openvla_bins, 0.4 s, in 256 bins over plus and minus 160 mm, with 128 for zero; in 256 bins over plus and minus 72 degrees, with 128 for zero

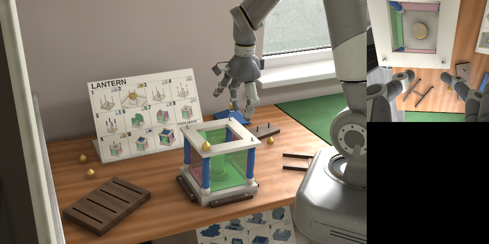R 178 -41 1356, 1 90 44, -35 -41 84, 51, tips 0 -39 176, 30 121 160, 0 36 178, -30 125 157. Base. Camera 793, -1 -90 -44

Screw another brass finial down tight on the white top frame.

157 136 177 128 82 105 87 128 128 128 128 128 128 128 128 128 128 128 128 128 128 128
